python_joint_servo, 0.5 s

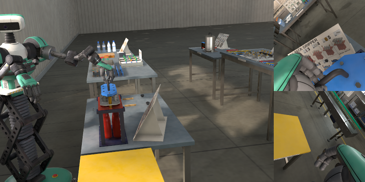R joints 41 39 -9 98 31 -96 23, 556 -366 400, 0 0 -100, 97 -25 0, 31, tips 15 24 124, 24 70 125, 6 70 125, -10 40 66, -21 39 60. L joints 74 13 -54 59 24 -92 61, 667 141 373, -2 3 -100, -86 -52 0, 6, tips 16 -35 124, 21 -56 126, 3 -56 125, -13 -58 121, -28 -52 109. Torso joints 357. Base. Camera 1612 -1301 799, -44 85 -28, 89 44 -5
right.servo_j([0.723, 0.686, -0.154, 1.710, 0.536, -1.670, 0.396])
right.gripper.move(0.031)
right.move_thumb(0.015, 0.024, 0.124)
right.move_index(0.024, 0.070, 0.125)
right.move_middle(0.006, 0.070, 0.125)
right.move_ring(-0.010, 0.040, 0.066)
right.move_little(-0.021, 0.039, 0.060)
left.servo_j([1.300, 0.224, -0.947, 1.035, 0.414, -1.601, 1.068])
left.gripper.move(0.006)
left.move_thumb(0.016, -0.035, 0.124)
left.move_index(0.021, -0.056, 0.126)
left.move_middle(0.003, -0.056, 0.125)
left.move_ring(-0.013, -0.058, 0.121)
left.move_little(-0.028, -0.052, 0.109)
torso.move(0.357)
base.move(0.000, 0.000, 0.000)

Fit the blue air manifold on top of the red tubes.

right.servo_j([0.722, 0.687, -0.153, 1.710, 0.537, -1.670, 0.396])
right.move_thumb(0.015, 0.024, 0.125)
right.move_index(0.024, 0.069, 0.125)
right.move_middle(0.006, 0.069, 0.125)
left.servo_j([1.289, 0.225, -0.948, 1.038, 0.410, -1.595, 1.073])
left.gripper.move(0.000)
left.move_thumb(0.017, -0.051, 0.118)
left.move_index(0.020, -0.045, 0.121)
left.move_middle(0.004, -0.050, 0.122)
left.move_ring(-0.013, -0.057, 0.121)
